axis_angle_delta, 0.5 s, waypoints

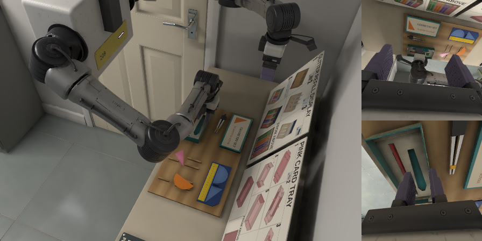R 405 65 59, 0 0 -100, 100 -3 0, 27. L 606 84 350, 0 0 -100, 0 -100 0, 94. Base. Camera 663 -805 1048, -25 61 -75, 93 37 -1

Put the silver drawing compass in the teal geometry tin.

right position: 6.1 1.6 -0.7; rotation: 0.00 0.04 -1.00 2.5; gripper: 3.0
left position: 0.1 0.0 0.0
base: 0.0 0.0 0.0
